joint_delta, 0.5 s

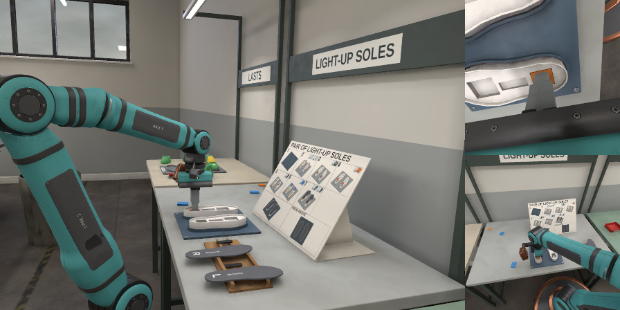R joints -13 -28 135 0 73 -54, 350 68 43, 0 0 -100, -92 39 0, 0. Camera -291 -914 398, 62 77 -15, 78 -63 2

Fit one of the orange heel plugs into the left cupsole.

R500499480500523500500
